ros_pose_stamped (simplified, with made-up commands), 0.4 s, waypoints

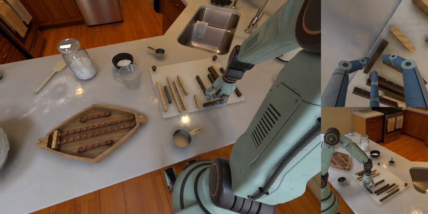R 310 -194 56, 0 -1 -100, 100 -3 0, 37, tips 0 -19 147, 26 15 147, -26 15 147. Base. Camera 37 190 596, 49 -15 -86, -30 -96 0
pose: {position: {x: 0.3095, y: -0.1939, z: 0.0561}, orientation: {x: 0.717, y: 0.697, z: -0.002, w: 0.002}}
gripper: {position: 0.0368}
thumb: {thumb_x: 0.0000, thumb_y: -0.0194, thumb_z: 0.1470}
index: {index_x: 0.0260, index_y: 0.0150, index_z: 0.1469}
middle: {middle_x: -0.0258, middle_y: 0.0149, middle_z: 0.1468}
base: {forward: 0.0000, left: 0.0000, turn_left: 0.000}

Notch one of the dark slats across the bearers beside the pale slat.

pose: {position: {x: 0.3122, y: -0.1957, z: 0.0311}, orientation: {x: 0.717, y: 0.697, z: -0.001, w: 0.004}}
gripper: {position: 0.0370}
thumb: {thumb_x: 0.0000, thumb_y: -0.0195, thumb_z: 0.1466}
index: {index_x: 0.0262, index_y: 0.0150, index_z: 0.1470}
middle: {middle_x: -0.0260, middle_y: 0.0150, middle_z: 0.1469}
base: {forward: -0.0001, left: -0.0002, turn_left: 0.000}
